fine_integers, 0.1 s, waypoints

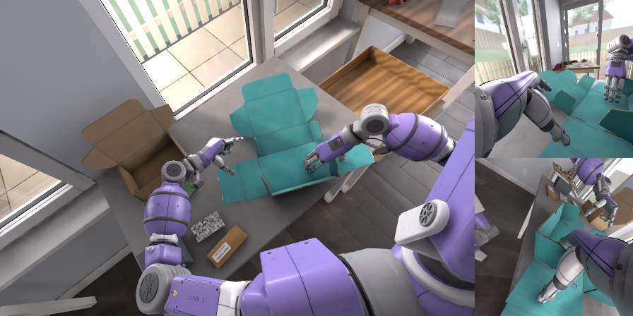R 416 -45 15, 3 2 -100, -6 100 2, 96, tips 15 -13 122, 21 106 124, 4 107 125, -13 107 122. L 507 238 84, -3 -64 -76, -76 52 -40, 72, tips 15 13 123, 15 -105 124, 6 -44 74, -10 -40 66. Base. Camera 129 220 795, 46 2 -89, -23 -96 -14
41603,-4500,1544,-983,31116,281,9600,1519,-1276,12250,2148,10600,12411,379,10653,12500,-1256,10677,12186,50749,23787,8373,11015,-24518,8738,7207,1469,1254,12259,1489,-10545,12373,639,-4361,7444,-957,-4015,6595,0,0,0

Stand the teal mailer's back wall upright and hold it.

41482,-4896,573,-1026,31244,-479,8867,1555,-1194,12275,2049,10519,12453,502,9461,12789,-1252,10693,12181,51566,23875,7535,13153,-20514,7535,7213,1447,1200,12330,1495,-10540,12376,639,-4293,7441,-954,-4008,6594,0,-23,-4
